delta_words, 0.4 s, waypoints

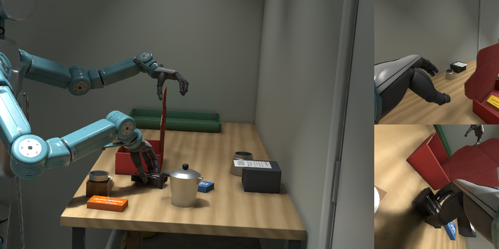R -90 516 1768, 35 94 1, 29 -11 95, 52, tips 15 13 125, 22 80 125, 4 80 126. L -41 324 2208, 12 74 -66, -91 35 23, 70, tips 15 -4 124, 21 -90 125, 4 -89 125. Base. Camera 548, 1 19 98, 100 -6 0

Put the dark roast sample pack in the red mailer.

R left 43 up 53 away 8 ccw 7 close 15t501508499i500496499m500497499 L right 0 open 1t500500500i500501500m500500500 B500500500
